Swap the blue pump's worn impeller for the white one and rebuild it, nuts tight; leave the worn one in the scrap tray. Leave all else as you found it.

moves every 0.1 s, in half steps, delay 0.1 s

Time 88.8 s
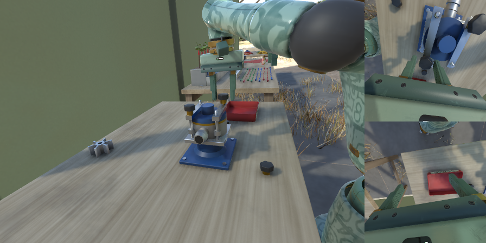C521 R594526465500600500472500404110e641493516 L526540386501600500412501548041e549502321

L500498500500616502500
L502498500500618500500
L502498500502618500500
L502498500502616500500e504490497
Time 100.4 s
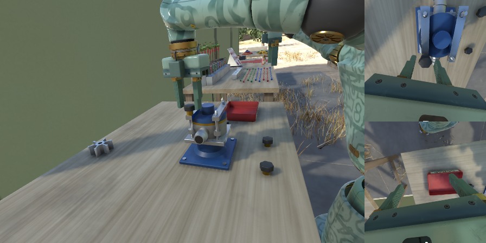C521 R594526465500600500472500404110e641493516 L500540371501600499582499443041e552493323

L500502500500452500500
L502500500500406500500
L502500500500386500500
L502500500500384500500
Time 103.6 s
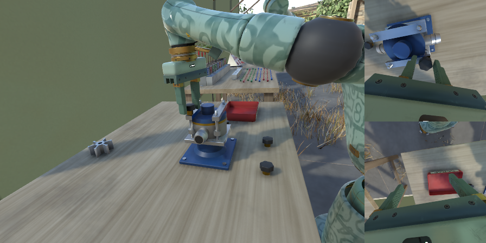C521 R594526465500600500472500404110e641493516 L500541371501600499421500438041e548507323

L502498500502616500500
L502498500500616500500
L502498500500618502500
L502498500500618502500
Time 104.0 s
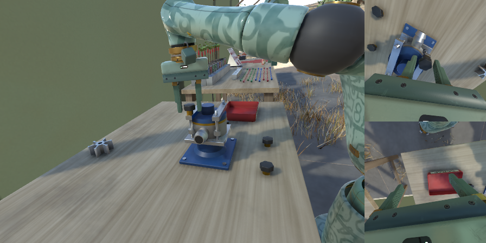C521 R594526465500600500472500404110e641493516 L500541371501600499403501522041e549503322

L500498500500616500500
L500498500500616500500
L500498500502616500500
L502498498502616500500
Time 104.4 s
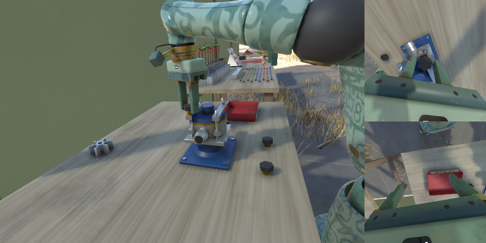C521 R594526465500600500472500404110e641493516 L500541371501600499457501590041e550500322

L502498498500616502500
L502498500500616502500
L502498500502616500500
L500498500502618500500
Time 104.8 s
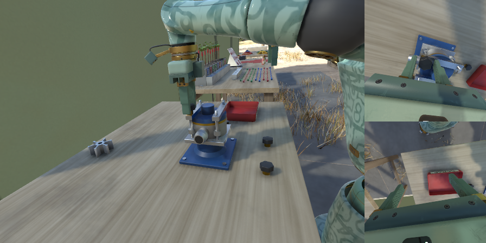C521 R594526465500600500472500404110e641493516 L500541371501600499543501590041e551497322

L500498500500618502500
L502498500500616502500
L502498498500616500500
L500498498502616500500
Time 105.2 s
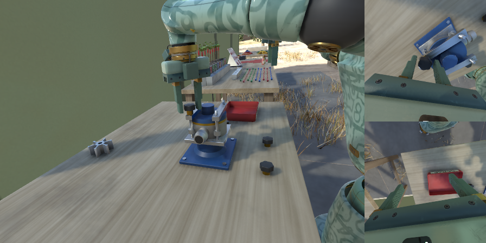C521 R594526465500600500472500404110e641493516 L500541371500600499597500522041e552495322

L500500500502616500460
L502500500500554500500
L502498500498460500500
L502498500498402500500
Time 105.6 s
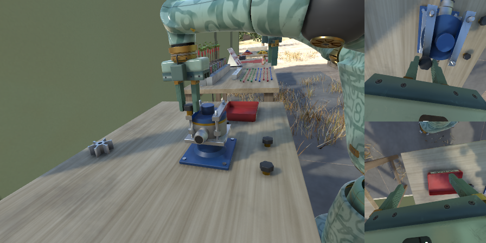C521 R594526465500600500472500404110e641493516 L500541371501600500589499454030e552494322

L502498500500384500500
L502498500500382500500
L502498500500384498500
L500498500500384498500e494514503
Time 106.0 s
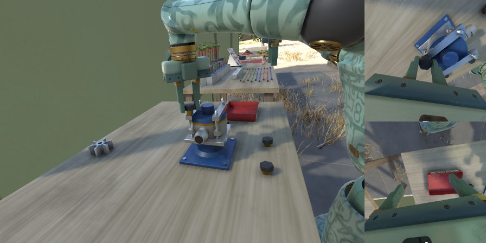C521 R594526465500600500472500404110e641493516 L500541371500600500594500534029e552495322

L500498500500382498500
L500498500500382498500
L500498500500382498500
L500498500500384498500
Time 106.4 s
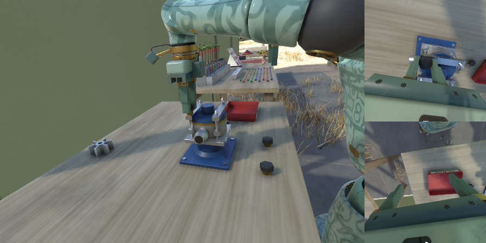C521 R594526465500600500472500404110e641493516 L500541371500600499533500595029e551498322

L500498500500384498500
L500498500500384498500
L500498500500382498500
L500498500500382498500
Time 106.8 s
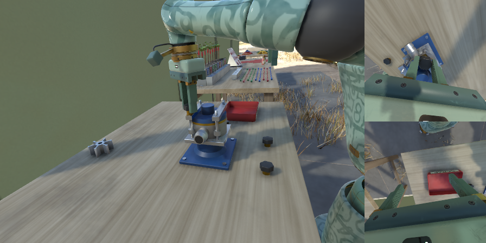C521 R594526465500600500472500404110e641493516 L500541371501600500447501585029e550500322

L502498500498382498500
L502500498498382498500e496516503
L502500498500384498500
L502500500500384498500
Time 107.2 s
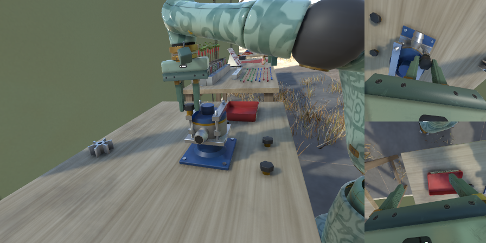C521 R594526465500600500472500404110e641493516 L500540371500600500401500511029e549502322

L502500500500384498500
L502500500500414498500
L502500500500462498500
hold
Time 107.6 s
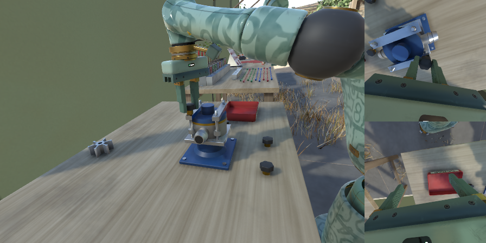C521 R594526465500600500472500404110e641493516 L500540371500600499423499437029e549505322

hold
hold
L504500499500492498500
L504500499500450498500
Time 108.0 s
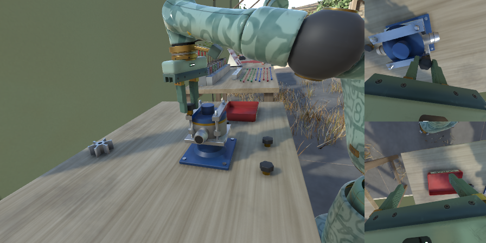C521 R594526465500600500472500404110e641493516 L500540371500600499426499433029e549505322

L504500499500410498500
L504500499500408498500
L504500499502422498500
L504500499500430498500
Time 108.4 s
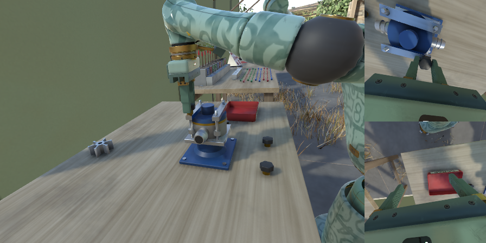C521 R594526465500600500472500404110e641493516 L500540371500600499475499403029e548507323

L504500499500448498500
L504500499502476498500
L504500499502494498500
hold
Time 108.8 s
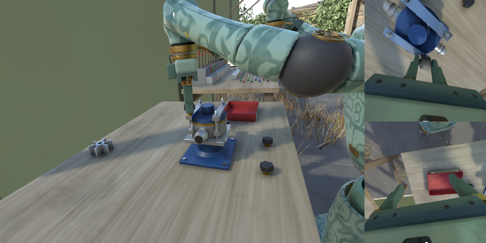C521 R594526465500600500472500404110e641493516 L500540371500600499505499400029e547512324

L502498500500500500500
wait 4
L504498499502550498512e503482493
L504500499502600498500
L504500499502614500500e506470487
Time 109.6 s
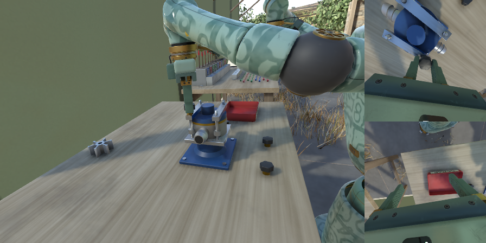C521 R594526465500600500472500404110e641493516 L500540371500600499490499401032e548510324

L502498500502616500500
L500496498500616500500
L500498500500616502500
L502498500502618502500
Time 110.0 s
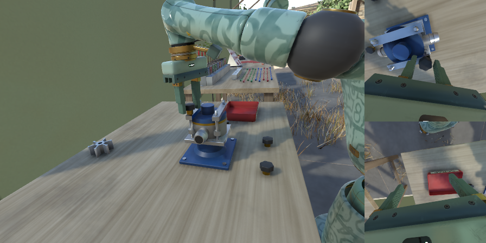C521 R594526465500600500472500404110e641493516 L500540371501600499417500445041e549505323

L502498498502618500500
L500498498500616500500
L500498500500616500500
L502498500500618502500
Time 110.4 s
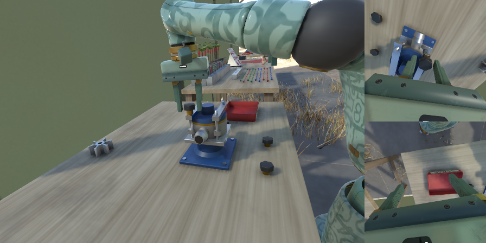C521 R594526465500600500472500404110e641493516 L500541371501600499405501531041e550502322

L502498500502618502500
L502498500502616500500
L500498500500616500500
L500498500500616502500
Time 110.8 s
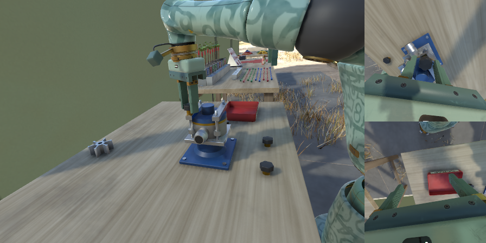C521 R594526465500600500472500404110e641493516 L500540371501600500465501594041e550499322

L502498500502618502500
L502498498502618500500
L500498498500616500500
L500498500500616502500
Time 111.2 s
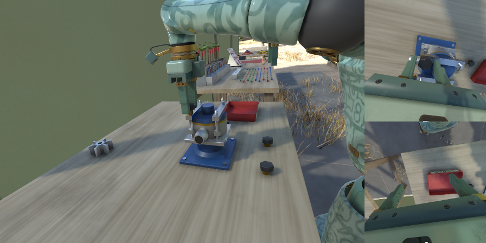C521 R594526465500600500472500404110e641493516 L500540371501600500551500586041e551496322

L502498500500618502500
L502498500500616500500
L502498500502616500500
L502500500502618500500
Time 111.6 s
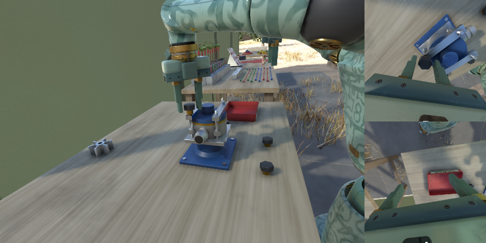C521 R594526465500600500472500404110e641493516 L500540371501600499599499514041e552494323

L500500498500618500500
L500498500500616500500
L502498500500600502460
L502498500500516500500
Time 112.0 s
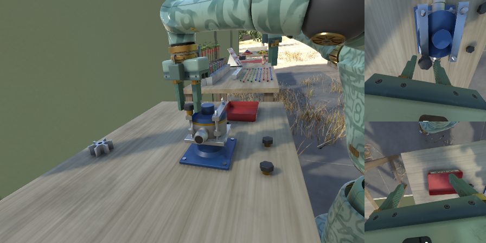C521 R594526465500600500472500404110e641493516 L500540371501600499572499431041e552493323

L502498500500428500500
L502498500500390500500
L502498500500384500500
L502498500500384500500
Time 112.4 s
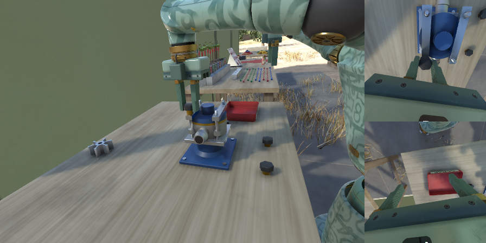C521 R594526465500600500472500404110e641493516 L500540371501600499589499455029e552493323

L502498500500382498500e496512501
L502498500500382498500
L502498500500384498500
L502498500500382498500
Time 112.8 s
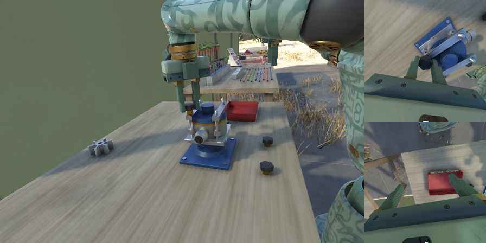C521 R594526465500600500472500404110e641493516 L500540371500600499591500542029e552495322

L502498500500382498500
L502498500500384498500
L502498500500384498500
L502498500500382498500
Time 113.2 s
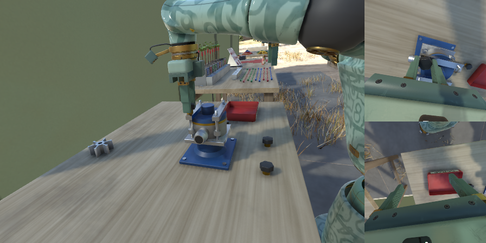C521 R594526465500600500472500404110e641493516 L500540371500600499524501597029e551497322

L502498500500382498500
L502498500500384498500e496516501
L502498500500384500500
L502498500500384500500
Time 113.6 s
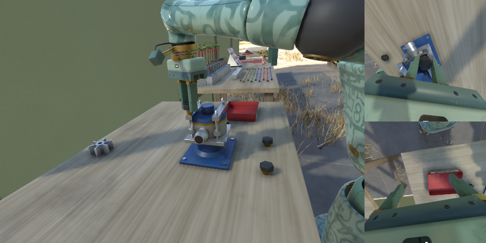C521 R594526465500600500472500404110e641493516 L500540371501600499439501579029e550499322

L502498500500382498500
L502498500500382498500
L502498500500384498500
L502498500500384498500
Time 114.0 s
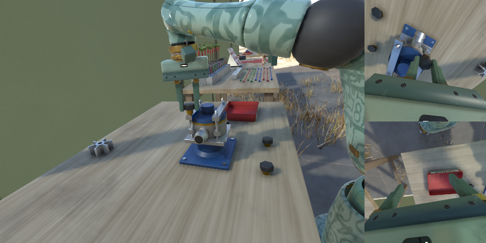C521 R594526465500600500472500404110e641493516 L500540371500600499400500502029e550502322

L502498500500382498500
L502500500500384498500
L502500500500388498500
L502500500500404498500
